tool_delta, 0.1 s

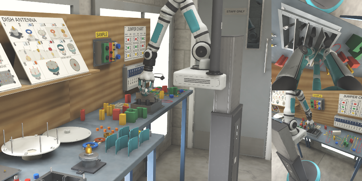R 60 430 2106, -13 99 -1, -84 -11 -52, 4, tips 0 -13 146, 9 -3 147, 5 7 147, -5 7 148, -11 -5 146. Base. Camera 540, 0 19 98, 100 0 0

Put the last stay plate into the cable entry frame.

R500500502500500500497t500512493i481506486m488484486r512482485l515509490 B500500500
